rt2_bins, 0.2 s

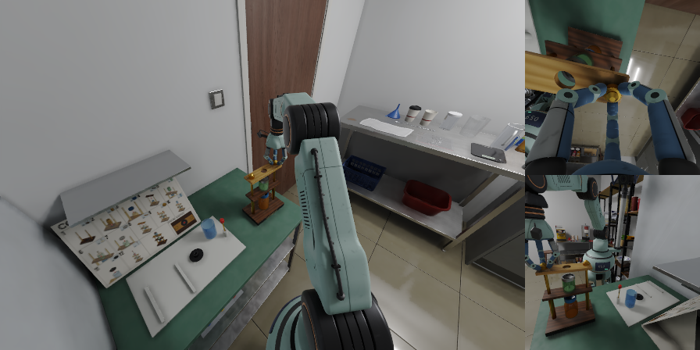R 513 -346 289, 1 0 -100, -25 -97 -1, 20, tips 0 -18 147, 16 8 146, -16 9 146. Base. Camera 33 154 781, 58 -51 -64, -66 -75 0

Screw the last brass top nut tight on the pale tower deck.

0 128 128 129 128 128 47 245 128 128 128 127 129 128 128 128 128 128 128 128
